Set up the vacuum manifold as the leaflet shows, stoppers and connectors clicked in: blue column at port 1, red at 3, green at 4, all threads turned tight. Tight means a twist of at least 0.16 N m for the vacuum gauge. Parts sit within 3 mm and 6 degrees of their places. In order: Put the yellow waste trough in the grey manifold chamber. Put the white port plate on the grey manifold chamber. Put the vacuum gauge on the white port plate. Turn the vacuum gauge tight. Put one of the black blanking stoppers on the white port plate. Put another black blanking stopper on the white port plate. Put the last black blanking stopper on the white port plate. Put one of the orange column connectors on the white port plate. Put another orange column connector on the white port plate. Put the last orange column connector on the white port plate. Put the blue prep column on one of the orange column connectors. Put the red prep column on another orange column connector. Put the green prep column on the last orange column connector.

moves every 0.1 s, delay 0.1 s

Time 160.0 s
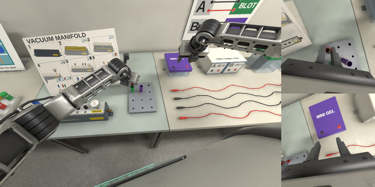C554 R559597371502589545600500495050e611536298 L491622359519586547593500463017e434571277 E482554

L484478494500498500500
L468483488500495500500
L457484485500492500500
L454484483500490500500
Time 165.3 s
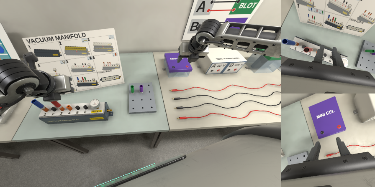C554 R559597371502589545600500495050e611536298 L434594322490586550598500518025e391567247 E482554

L548513520500515500500
L547513520500515500500
L547514520500516499500
L548513520500516499500
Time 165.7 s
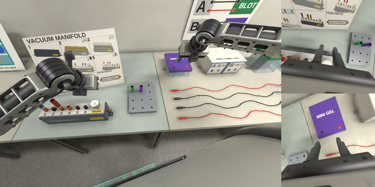C554 R559597371502589546600500495050e611537298 L455600331502586550600501496028e402571259 E482554

L548513520500516500500
L547513520500515500500
L546513520500513500500
L544514519500512500500
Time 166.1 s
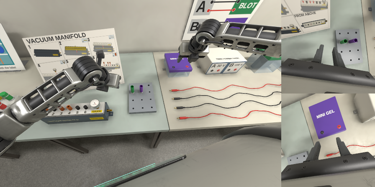C554 R559597371502589546600500495050e611537298 L473605339512587548597500475028e412571267 E482554

L540516517500510500500
L528516512500507499500
L516514506500504499500
L506509502
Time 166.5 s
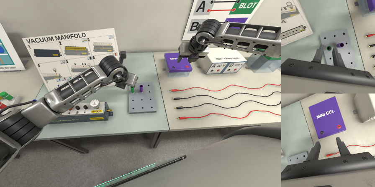C554 R559597371502589545600500495050e611536298 L491612346520587546592500460028e426572274 E482554

hold
hold
hold
L500509500
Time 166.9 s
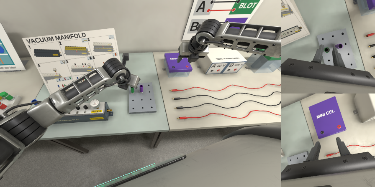C554 R559597371502589545600500495050e611537298 L492614346520587546591500460028e427572274 E482554

L500518500500500500497
L500520500
L500517500
L500510500
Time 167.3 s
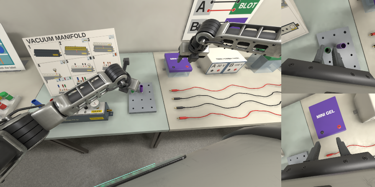C554 R559597371502589545600500495050e611537298 L492620346520587545591500460025e427574273 E482554

hold
hold
L500500500500500500489
hold
hold
